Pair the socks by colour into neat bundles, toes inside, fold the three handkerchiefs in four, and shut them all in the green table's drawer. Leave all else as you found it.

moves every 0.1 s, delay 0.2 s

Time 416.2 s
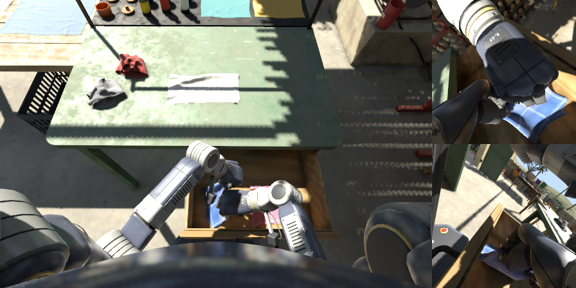C564 R508685277484599500401484500000t514536625i521550626m501550627r488547621l472549610e552620208 L508686301479598500402479500000t515460625i521446627m505446626r487452622l473451609e445631245 E500564

R513507499500500502500 L514506500501500503500
R514508499 L515507499501500504500
R515509499499500501500 L515508499500500504500
R515510499 L515510499500500504500
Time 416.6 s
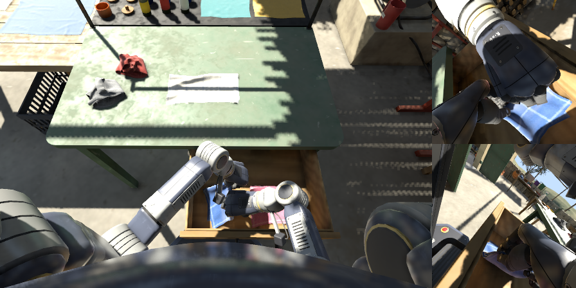C564 R513688277482598501402482500000t514536625i521550626m501550627r488547621l472549610e551620209 L513688301474597500403474500000t515459625i521446627m505446626r487452622l473451609e448630250 E500564

R514511499 L515511500500500504500
R514512499 L514512500500500504500
R513514499 L513513500501500504500
R511515499 L512514499501500503500
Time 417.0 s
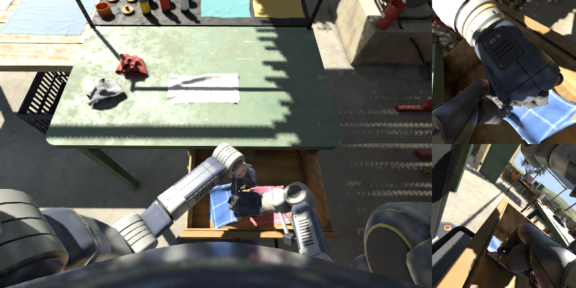C564 R519693277481598500402481500000t514536625i521550626m501550627r488548621l472549610e550621211 L520693301468595500405468500000t515459625i521446627m505446626r487452622l473451609e454630255 E500564

R510514499 L511514499500500503500
R509513499 L509513499
R508512499 L507512500500500501500e511498503
R506511499 L506510500500500501500
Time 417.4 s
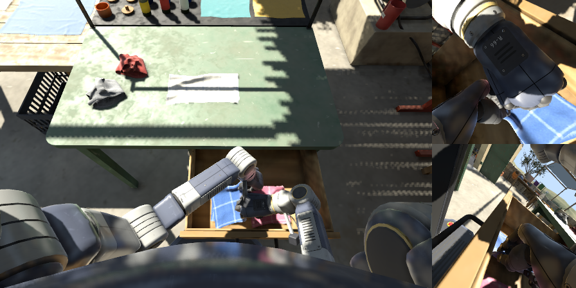C564 R524698277481598500402481500000t514536625i521550626m501550627r488547621l472549610e550622213 L524699300463593500407463500000t515459625i521446627m505446626r487452622l473451609e458629259 E500564

R504508499 L505508499
R502504499 L502504500501500500500
hold
L499500499
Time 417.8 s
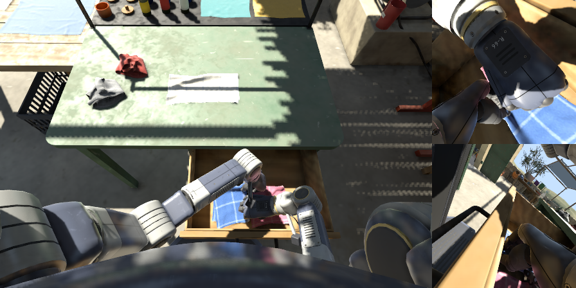C564 R527703277481598500402481500000t514536625i521550626m501550627r488547621l472549610e550623216 L527703301461592500408461500000t515459625i521446627m505446626r487452622l473451609e462628261 E500564

L499500499500500500500
Lt505463481
Rt504527488i498488494m503494495r499505501l499504500 Lt503474488i499516494m500506496r500496500l498495501
Rt502506496i499504499m502507498r499510501l499510501 L500499500t501496496i500499498m499495498r500487501l498486501
Rt501492500i500514501m501516500r499517500l500517500 Lt500512499i499490499m499489499r500484501l499484501
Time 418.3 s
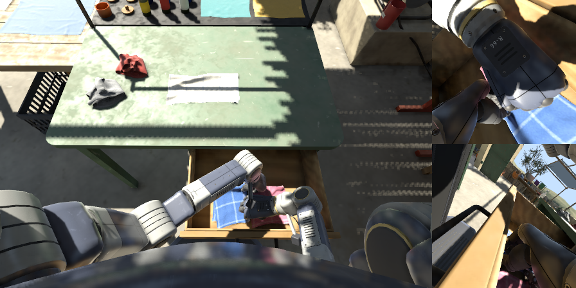C564 R527704277481598500402481500000t514536625i521550626m501550627r488548621l472549610e550623216 L527704300461592500408461500000t515459625i521446627m505446626r487452622l473451609e462628261 E500564

Rt501488500i501516500m501516499r501513500 Lt499516499i498486499m499488499r501489500l501485500
Rt500485501i501515499m501513499r501508499l501507499 Lt499518501i498485499m500490500r501492499l502492499
Rt500493500i500506499m501505499r500505500l501506499 Lt500508501i500493500m500496500r500494499l501495499
Rt500499500m500501500r500504500 Lt500501501i500499500
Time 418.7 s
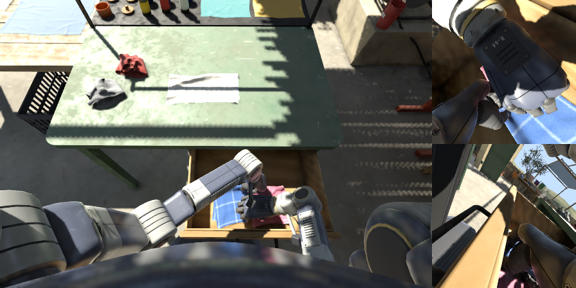C564 R527704277481598500402481500016t515532624i521562626m503563626r487562622l472564610e550623215 L527704301461592500408461500015t515467624i521438626m504436625r487438622l471435610e462628261 E500564

Rm500499501 Lt500498500m500501500
Rl500501500
Rm500499500
hold
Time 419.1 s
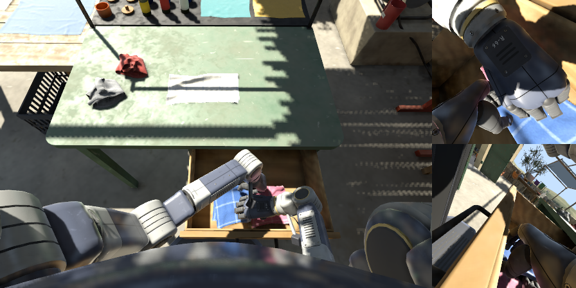C564 R527704277481598500402481500026t515526624i521568625m504567625r488568622l473570609e550623215 L527704301461592500408461500026t515474624i521432625m504433625r487432622l472430609e462628261 E500564

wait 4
R499500500
hold
hold
R499499499
R500498499 L500498499
R501493498 L501493500500500499500
R502488497500500499500 L502487501500500497500
R502483497500500498500 L501483501500500495500
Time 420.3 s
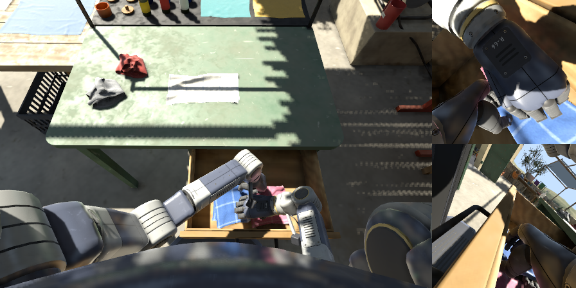C564 R527703277481598500402481500026t515526624i521568625m504567625r488568622l473570609e550623215 L527703301461592500408461500026t515474624i521432625m504433625r487432622l472430609e462628261 E500564

R500480498501500497500 L500481500500500494500
R499478499500500497500 L498479500500500493500
R499476500500500497500 L498478499500500492500
R499474499500500497500e497495491 L498476499500500491500
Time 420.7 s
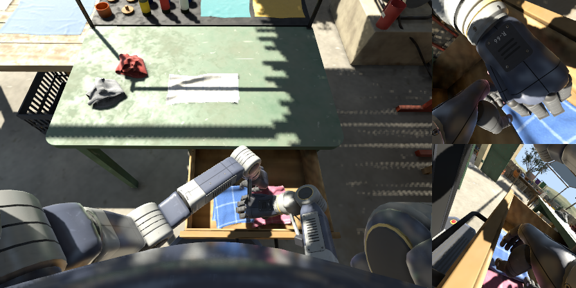C564 R528695276484599500401484500026t515526624i521568625m504567625r488568622l473570609e550621211 L528695301469595500405469500026t515474624i521432625m504433625r487432622l472430609e458629258 E500564

R498472500500500497500 L497473500500500491500
R495470501500500496500 L496471501500500492500
R493469503500500496500 L494469503500500492500
R492470505500500497500 L491468505500500493500
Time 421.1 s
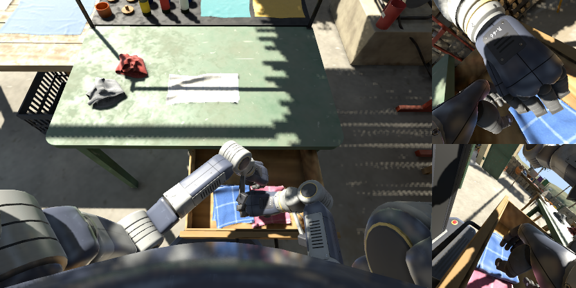C564 R528685277488599500401488500026t515526624i521568625m504567625r488568622l473570609e549619208 L528686301480598501402480500026t515474624i521432625m504433625r487432622l472430609e454630255 E500564

R491470506500500497500 L490469506499500494500
R490471510500500497500 L490471509499500495500
R490473514500500497500 L490472513500500496500
R489474519500500497500 L490473519500500496500
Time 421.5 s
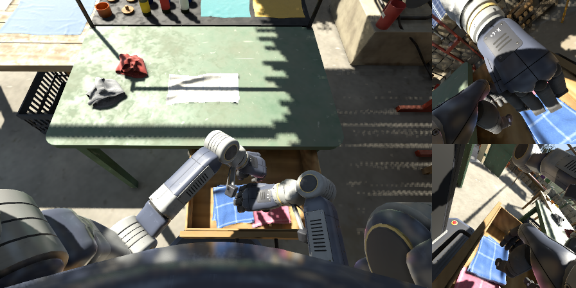C564 R524670279495600500400495500026t515526624i521568625m504567625r488568622l473570609e551620208 L525670304493600500400493500026t515474624i521432625m504433625r487432622l472430609e451630252 E500564

R489475524 L488474524500500496500
R489479528500500498500 L488477527500500497500
R488483529 L489483529
R489489528 L489489529499500499500
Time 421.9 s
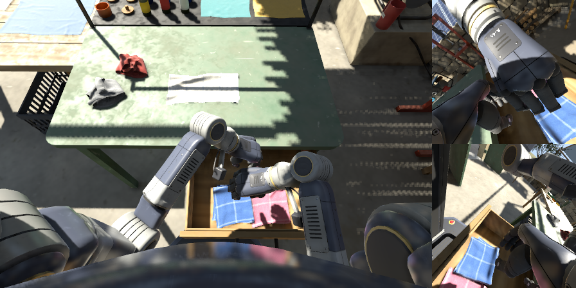C564 R520658289499600500400499500026t515526624i521568625m504567625r488568622l473570609e552626222 L520659313499600500400499500026t515474624i521432625m504433625r487432621l472430609e454629257 E500564

R489493527500500500500 L489493527
R490496526 L490495526
R490497526 L490496527
R490497526 L490497526
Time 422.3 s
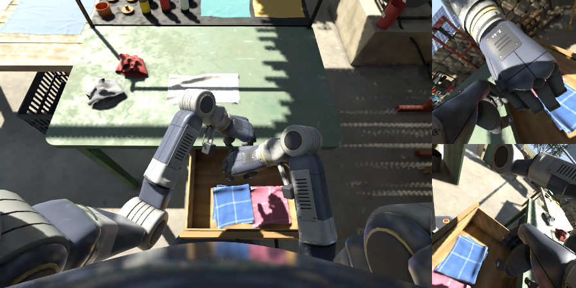C564 R515654301500600500400500500026t515526624i521568625m504567625r488568622l473570609e552630237 L515654326500600499400500500026t515474624i521432625m504433625r487432621l472430609e458627266 E500564

R491497526 L491497526
R492498525 L492498525
R492498523 L492498523
R493498521 L492498521
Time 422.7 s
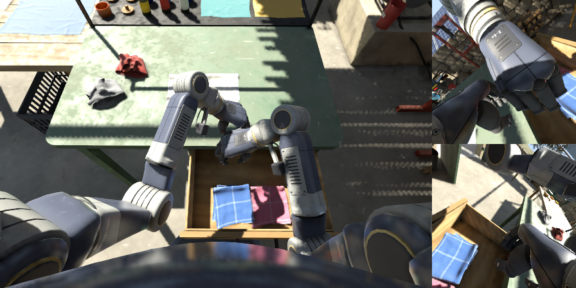C564 R511653313500600500400500500026t515526624i521568625m504567625r488568622l473570609e551630250 L511653338500600499400500500026t515474624i521432625m504433625r487432622l472430609e461624274 E500564

R493499519 L493499520
R494499517 L495499518e506491514
R495499515 L495499515
R497499508 L497499508
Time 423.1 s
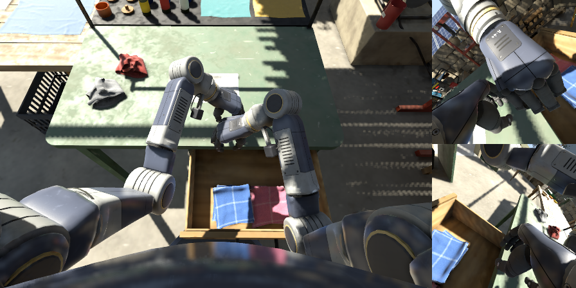C564 R508653322500600500400500500026t515526624i521568625m504567625r488568622l473570609e551630257 L508653347500600499400500500026t515474624i521432625m504433625r487432622l472430609e461621280 E500564

hold
hold
hold
hold
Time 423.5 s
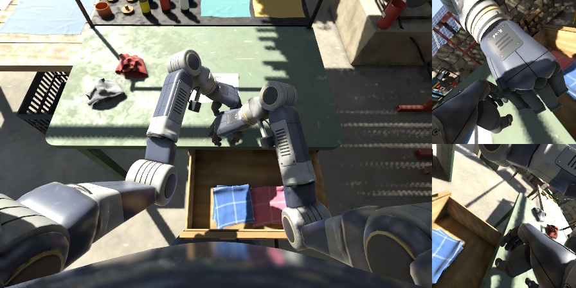C564 R507653326500600500400500500026t515526624i521568625m504567625r488568622l473570609e550629261 L507653351500600500400500500026t515474624i521432625m504433625r487432622l472430609e463619283 E500564

R500500500
B503502500
B511508500
B523515499
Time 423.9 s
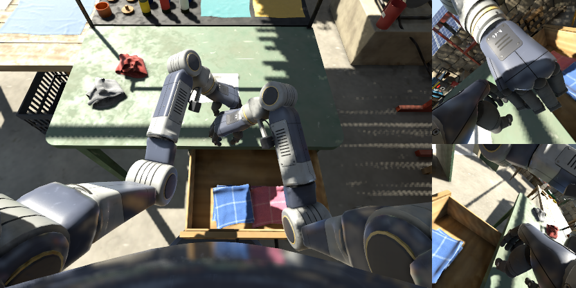C564 R507653326500600500400500500026t515526624i521568625m504567625r488568622l473570609e550629261 L507653351500600500400500500026t515474624i521432625m504433625r487432622l472430609e463619283 E500564

L497501502500500500500 B534523499
B542529499
B546532499
B548533499
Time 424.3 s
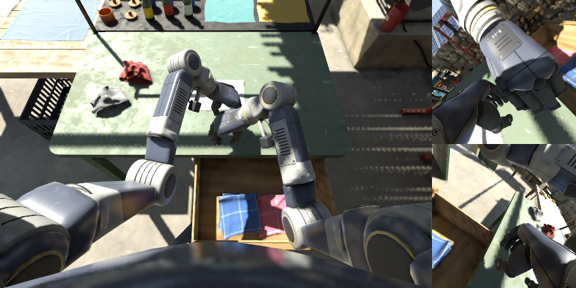C564 R506653327499600500400499500026t515526624i521568625m504567625r488568622l473570609e549629262 L506653352500600500400500500026t515474624i521432625m504433625r487432622l472430609e462619284 E500564

B546532499
B541528499
R501499497 B534523499
B524516499
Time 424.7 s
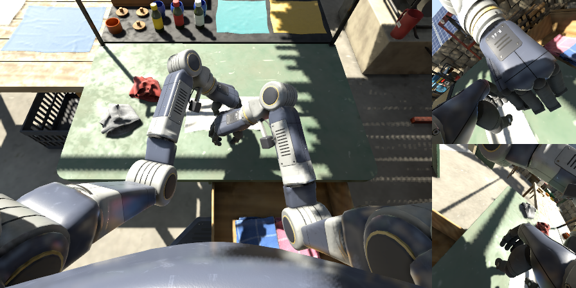C564 R507653326500600500400500500026t515526624i521568625m504567625r488568622l473570609e552629258 L507653351500600500400500500026t515474624i521432625m504433625r487432622l472430609e465619280 E500564

B512508500
hold
hold
hold
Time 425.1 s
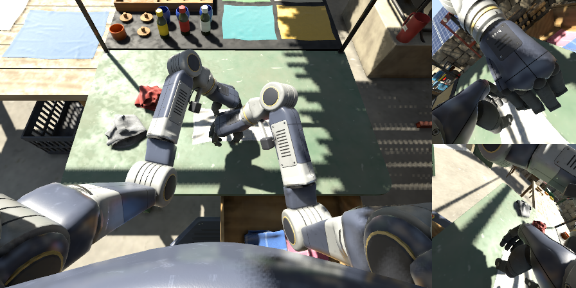C564 R507653325500600500400500500026t515526624i521568625m504567625r488568622l473570609e551629259 L507653350500600500400500500026t515474624i521432625m504433625r487432622l472430609e463619281 E500564

hold
hold
L499500501
hold
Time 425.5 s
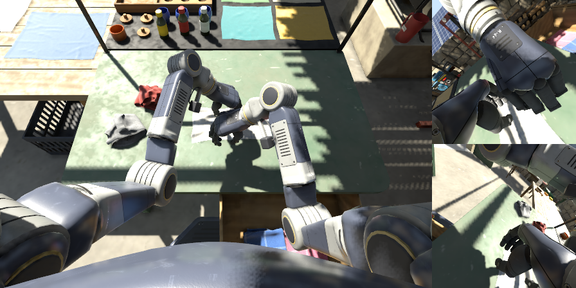C564 R507653326500600500400500500026t515526624i521568625m504567625r488568622l473570609e550629261 L507653351500600500400500500026t515474624i521432625m504433625r487432622l472430609e463619283 E500564

hold
hold
R501500499t500498500i500501500m500502500r500502500l500502500 L499499499t500501500i500499500m500499500r500499500l500499500
R506500500t500490500i500510500m500510500r500510500l500509500 L494500500t500510500i500491500m500490500r500490500l500491500
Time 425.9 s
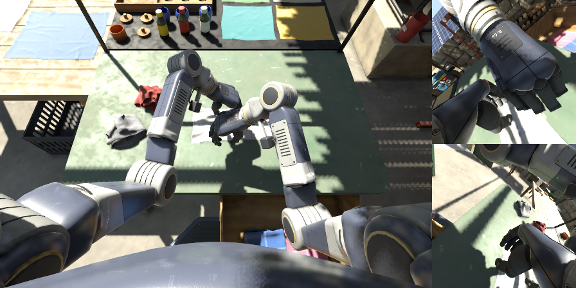C564 R507653326500600500400500500026t515526624i521568625m504567625r488568622l473570609e550629261 L507653351500600500400500500026t515474624i521432625m504433625r487432622l472430609e463619283 E500564

R512499500t500489500m500511500r500510500l500510500 L490500500t500511500i500489500m500489500r500489500
R516499499i500508500r500508500l500508500 L487499499l500492500
R518500499 L485499499l500496500
R519500500 L484499499
